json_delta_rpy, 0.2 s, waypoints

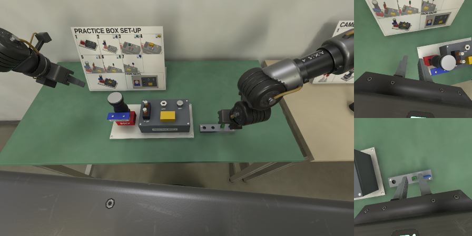R 454 -175 85, 41 5 -91, 10 -99 0, 28. L 482 400 229, 43 -13 -89, -30 -95 0, 27. Head 5 58. Camera 119 5 619, 52 4 -85, 8 -100 0

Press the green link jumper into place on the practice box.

{"right": {"position": {"x": 0.0, "y": 0.0, "z": -3.9}, "rotation": {"roll": -0.1, "pitch": 0.0, "yaw": -0.1}}, "left": {"position": {"x": -0.3, "y": 0.9, "z": -0.4}}, "head": {"pan": -0.4, "tilt": 0.0}}
